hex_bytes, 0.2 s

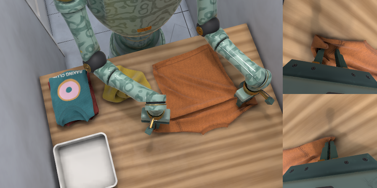R 46 1277 192, 3 96 -26, -99 6 8, 5. L 424 1284 297, 2 98 -21, -86 -10 -50, 34. Base. Camera 1302, -1 97 25, 100 1 0

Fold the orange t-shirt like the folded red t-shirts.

81C84C80A800800800F1483675D7F1800800800AEF800800800
